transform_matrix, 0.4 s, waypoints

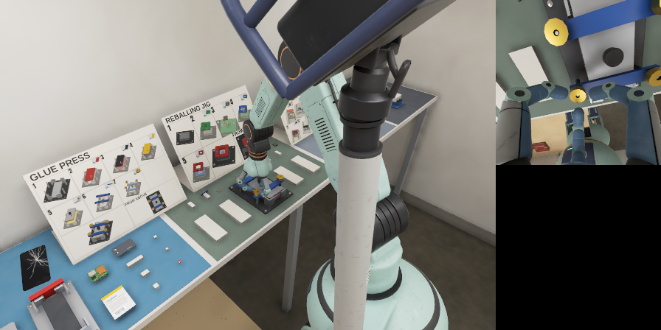R 393 -140 70, 0 0 -100, -79 -61 0, 34, tips 0 -25 133, 22 13 132, -21 13 132. Base. Camera -145 566 839, 51 -62 -59, -78 -63 -1
matrix: 0.612 -0.791 -0.001 0.393 -0.791 -0.612 -0.002 -0.140 0.001 0.002 -1.000 0.070; gripper: 0.034; thumb: 0.000 -0.025 0.133; index: 0.022 0.013 0.132; middle: -0.021 0.013 0.132
base: 0.000 0.000 0.000

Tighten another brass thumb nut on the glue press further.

matrix: 1.000 0.012 0.001 0.389 0.012 -1.000 -0.003 -0.168 0.001 0.003 -1.000 0.077; index: 0.022 0.013 0.133
